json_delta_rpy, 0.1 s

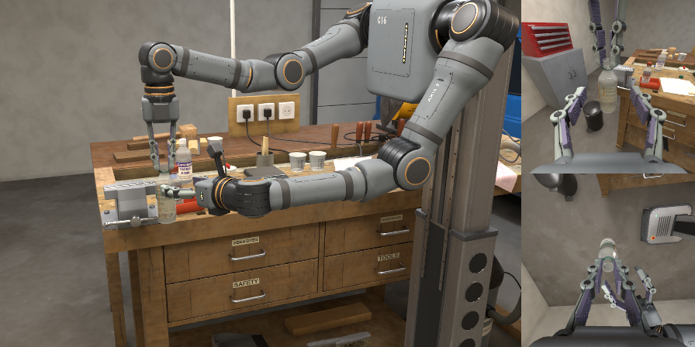R 659 -80 264, 0 0 -100, -99 10 0, 18. L 631 -19 219, 42 -90 -14, -91 -42 0, 75. Camera 823 1019 571, -32 -90 -30, -94 34 0

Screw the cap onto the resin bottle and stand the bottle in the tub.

{"right": {"grip": 0.10}, "left": {"position": {"x": 0.7, "y": -1.2, "z": -1.0}}}
